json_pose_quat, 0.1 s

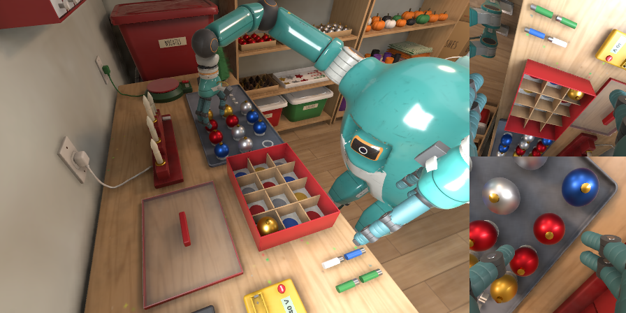R 542 -270 117, -1 1 -100, 78 63 0, 69, tips 0 -44 145, 12 43 147, -12 42 147. L 370 252 221, 9 -24 -97, 95 33 1, 126, tips 0 75 145, 12 -74 147, -12 -74 147. Base. Camera 655 364 534, -20 -70 -69, -95 30 -4
{"right": {"position": [0.542, -0.270, 0.117], "rotation": [0.007, -0.431, -0.903, -0.004], "gripper": 0.069, "thumb": [0.000, -0.044, 0.145], "index": [0.012, 0.043, 0.147], "middle": [-0.012, 0.042, 0.147]}, "left": {"position": [0.370, 0.252, 0.221], "rotation": [0.109, 0.576, 0.807, -0.074], "gripper": 0.126, "thumb": [0.000, 0.075, 0.145], "index": [0.012, -0.074, 0.147], "middle": [-0.012, -0.074, 0.147]}, "base": [0.000, 0.000, 0.000]}

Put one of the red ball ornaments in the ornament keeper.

{"right": {"position": [0.540, -0.269, 0.117], "rotation": [0.014, -0.350, -0.937, -0.004], "gripper": 0.070, "thumb": [0.000, -0.043, 0.145], "middle": [-0.012, 0.043, 0.147]}, "left": {"position": [0.370, 0.251, 0.221]}}
